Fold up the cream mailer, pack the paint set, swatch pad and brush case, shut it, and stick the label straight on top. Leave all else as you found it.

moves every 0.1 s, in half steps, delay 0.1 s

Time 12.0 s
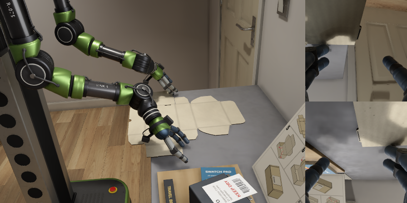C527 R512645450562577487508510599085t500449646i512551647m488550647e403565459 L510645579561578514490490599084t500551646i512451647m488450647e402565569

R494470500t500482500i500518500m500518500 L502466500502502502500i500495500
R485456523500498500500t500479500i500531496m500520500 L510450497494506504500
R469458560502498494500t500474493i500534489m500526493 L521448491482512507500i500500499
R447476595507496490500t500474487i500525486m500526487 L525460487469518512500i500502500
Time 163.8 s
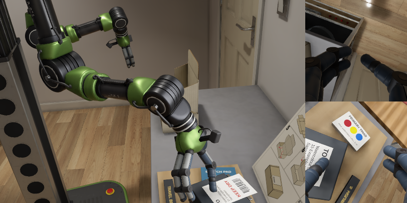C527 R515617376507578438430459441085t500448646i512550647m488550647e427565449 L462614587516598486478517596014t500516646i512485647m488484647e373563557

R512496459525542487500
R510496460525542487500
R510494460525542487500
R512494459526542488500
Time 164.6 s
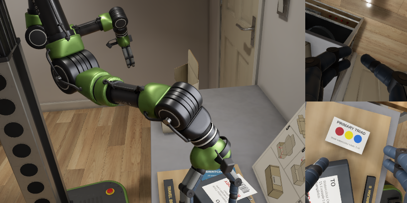C527 R519617363494593463405483473085t500448646i512550647m488550647e440561437 L462614587516598486478517596014t500516646i512485647m488484647e373563557

R510496460525542487500
R510496460526542486500
R509496459525542487500
R510496460525542487500
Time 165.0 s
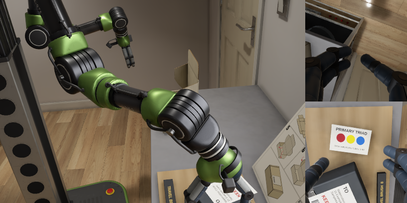C527 R521617357494597478400493494085t500448646i512550647m488550647e445558430 L462614587516598486478517596014t500516646i512485647m488484647e373563557

R509502461523540488500
R506532474518528490500
R501566486
R498594496504506498500
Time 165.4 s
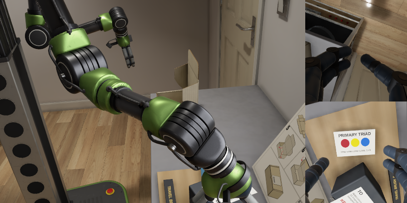C527 R523620351497600491401499514085t500448646i512550647m488550647e449554422 L462614587516598486478517596014t500516646i512485647m488484647e373563557

R498600501
R496574502
R497540504
hold
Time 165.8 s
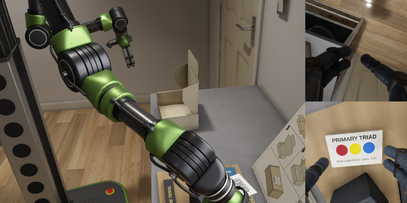C527 R523634351497600492401499516085t500448646i512550647m488550647e451552419 L462614587516598486478517596014t500516646i512485647m488484647e373563557

R496502502
hold
hold
R499512498t500491500i500510500m500509500
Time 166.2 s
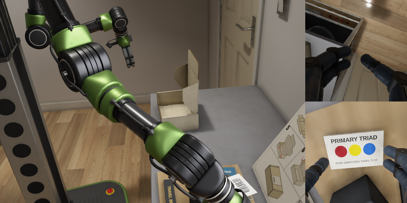C527 R523635351498600492401499515085t500448646i512550647m488550647e452552419 L462614587516598486478517596014t500516646i512485647m488484647e373563557

R501526497t500483500i500518500m500518500
R501542497t500482501i500518501m500518501
R501550497t500488500i500513499m500513500
R499548498t500492499i500508499m500508499
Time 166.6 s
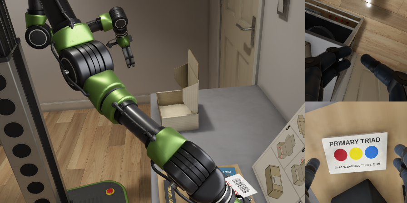C527 R523640350498600492401499515121t500430646i512569648m488569647e453550417 L462614587516598486478517596014t500516646i512485647m488484647e373563557

R497540499
R496524500
Rm500501500
hold
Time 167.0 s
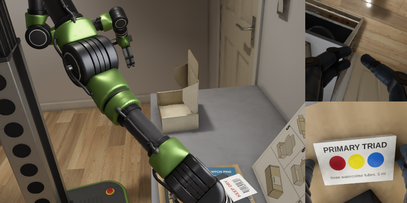C527 R523647350497600492401499515126t500425645i512574646m488574646e457546412 L462614587516598486478517596014t500516646i512485647m488484647e373563557

hold
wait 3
R497498504
R498498505
Rt500501500
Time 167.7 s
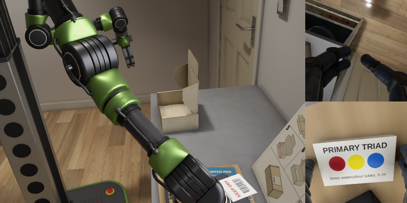C527 R523647350498600492401499515126t500424645i512574646m488574646e457546412 L462614587516598486478517596014t500516646i512485647m488484647e373563557

hold
Rt500501501
R498498501
Rm500499500
Rt500509500i500491500m500491500
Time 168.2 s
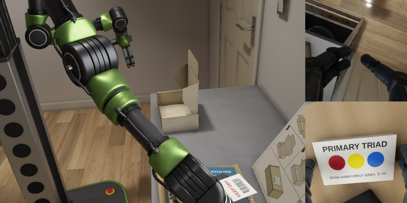C527 R523647350498600492401499515126t500425646i512574646m488574646e457546413 L462614587516598486478517596014t500516646i512485647m488484647e373563557

Rt500512500i500488500m500488500
Ri500489500m500488500
Rt500511499i500490499m500489500
Rt500502500i500498500m500496501
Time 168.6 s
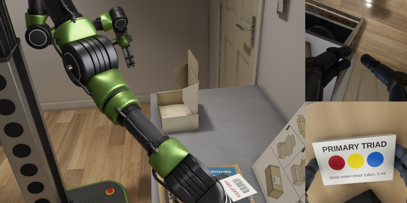C527 R523646350498600492401499515111t500435646i512563647m488564646e457546412 L462614587516598486478517596014t500516646i512485647m488484647e373563557

Rt500507502i500494502m500494502
Rt500512503i500489503m500490503
Rt500513502
Rt500514502i500487502m500488502
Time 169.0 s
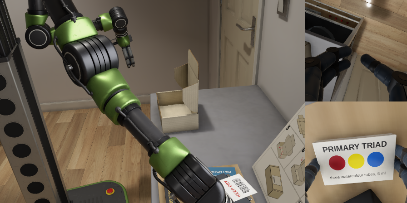C527 R523646350497600492401499515108t500438646i512562647m488563647e458546412 L462614587516598486478517596014t500516646i512485647m488484647e373563557

Ri500487501
Rm500488501
hold
R498488501
R498466501
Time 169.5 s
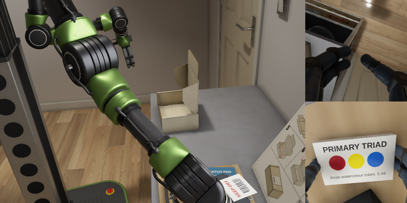C527 R523646350498600492401499515106t500438646i512561647m488562647e458546412 L462614587516598486478517596014t500516646i512485647m488484647e373563557

R498438501
R496416502
R495410503496494502500
R490418503492480507500
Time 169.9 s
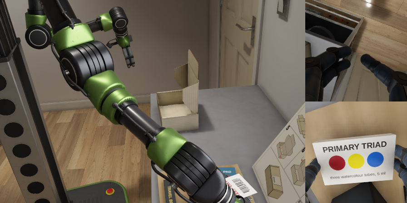C527 R524637350498600491401499515106t500438646i512561647m488561647e453550417 L462614587516598486478517596014t500516646i512485647m488484647e373563557

R489428504485466510500
R488434502482458512500
R489436504482456512500
R486440508482456512500
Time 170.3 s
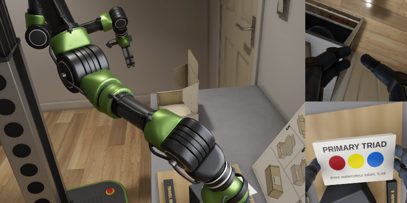C527 R522626350495598483400494498106t500438646i512561647m488561647e450554421 L462614587516598486478517596014t500516646i512485647m488484647e373563557

R486444512482456512500
R485452519482454512500
R485458526480454513500
R484468534481454515500
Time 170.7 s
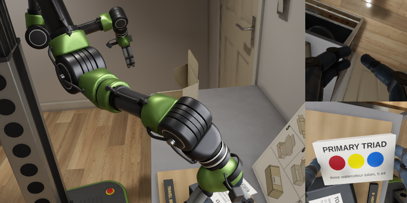C527 R520617352494596471404486474106t500438646i512561647m488561647e447556425 L462614587516598486478517596014t500516646i512485647m488484647e373563557

R484478543481456515500
R484488550483456514500
R483494557482456512500
R483498561482454512500
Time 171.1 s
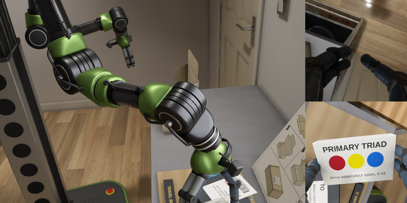C527 R518614358495591460415475453106t500438646i512561647m488561647e443559431 L462614587516598486478517596014t500516646i512485647m488484647e373563557

R483502564482454512500
R483502564482456512500
R481504565482456512500
R482504567482456512500
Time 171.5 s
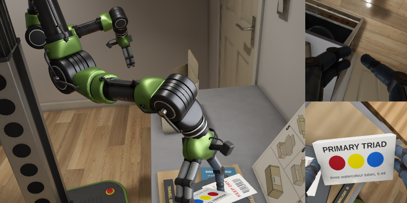C527 R516614368501586450432464437106t500438646i512561647m488561647e437562439 L462614587516598486478517596014t500516646i512485647m488484647e373563557

R482504567482454512500
R483504566482454512500
R481502565483454511500
R481502565483454511500
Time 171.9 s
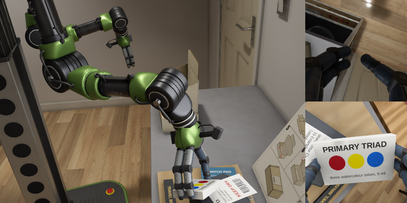C527 R513615379509581442452452426106t500438646i512561647m488561647e430564447 L462614587516598486478517596014t500516646i512485647m488484647e373563557

R481504565483454511500
R481504565485454510500
R481504565485454510500
R481504565485452510500
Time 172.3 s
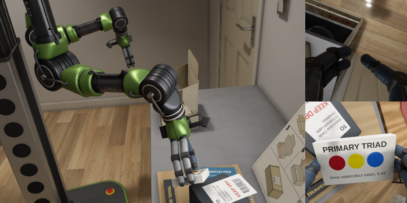C527 R511615389520576439475443421106t500438646i512561647m488561647e422565453 L462614587516598486478517596014t500516646i512485647m488484647e373563557

R481504565485452510500
R481504565485452510500
R481504565485454510500
R480504563485454510500
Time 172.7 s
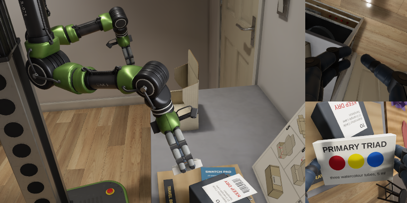C527 R508616400532573439500436423106t500438646i512561647m488561647e414565457 L462614587516598486478517596014t500516646i512485647m488484647e373563557

R482504562484454509500
R482504562484452509500
R483504564485452510500
R482504562485452510500
